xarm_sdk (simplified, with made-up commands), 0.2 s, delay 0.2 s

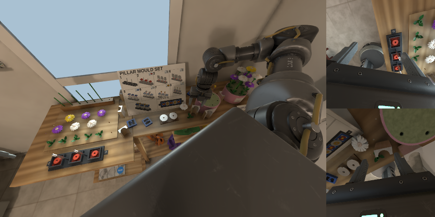R 350 -450 118, 1 0 -100, -66 -75 -1, 66. L 481 439 203, 0 0 -100, 68 -74 0, 110. Base. Head -34 54. Camera 110 -42 650, 49 -33 -81, -56 -83 0
right.set_servo_cartesian([350.4, -450.4, 118.1, -179.6, -0.1, -41.5])
right.set_gripper_position(512)
left.set_servo_cartesian([480.5, 439.5, 203.2, 180.0, -0.3, 42.5])
left.set_gripper_position(850)
base.move(0.0, 0.0, 0.0)
head.move(-33.7, 53.8)

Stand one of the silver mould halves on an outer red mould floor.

right.set_servo_cartesian([350.3, -459.8, 117.9, -180.1, -0.2, -43.0])
left.set_servo_cartesian([481.3, 440.4, 202.5, 180.0, -0.3, 42.5])
